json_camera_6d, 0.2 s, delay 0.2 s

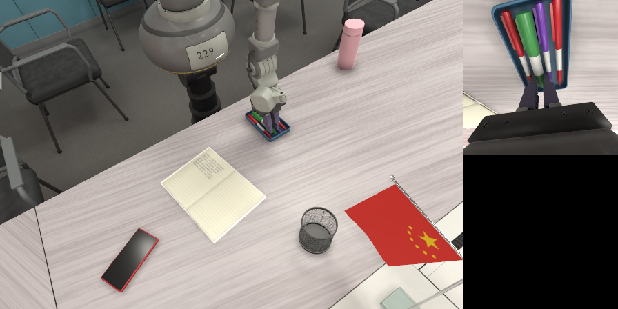R 133 -91 979, 22 73 64, 84 -48 25, 16. Camera 762, -11 -60 -79
{"arm": {"position": [0.133, -0.091, 0.979], "rotation": [-0.491, -0.486, 0.723, 0.843, -0.475, 0.253], "gripper": 0.016}}

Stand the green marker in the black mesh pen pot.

{"arm": {"position": [0.133, -0.097, 0.935], "rotation": [-0.447, -0.415, 0.793, 0.859, -0.448, 0.249], "gripper": 0.014}}
